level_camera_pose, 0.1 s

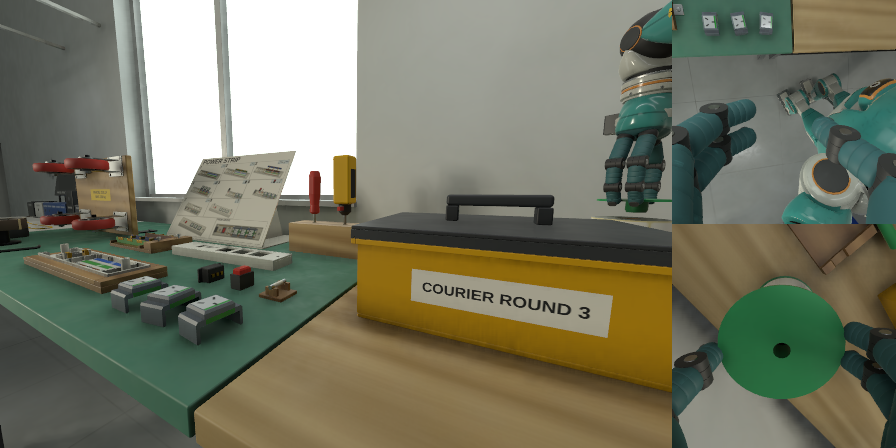R 477 5 418, 0 100 -2, -89 -1 -45, 86, tips 0 -54 145, 12 50 147, -12 50 147. L -248 -260 133, 28 96 7, 81 -19 -55, 41, tips 0 29 146, 12 -28 147, -12 -28 147. Base. Head 6 7. Camera 145, 0 12 99, 100 0 0
R619501354500600498411499455086t500500500i500500500m500500500 L438435283528596507581481445041t500500500i500500500m500500500 B500500500 E500500

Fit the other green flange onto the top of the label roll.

R618503355500600498411499455071t500505500i500496500m500496500 E499500
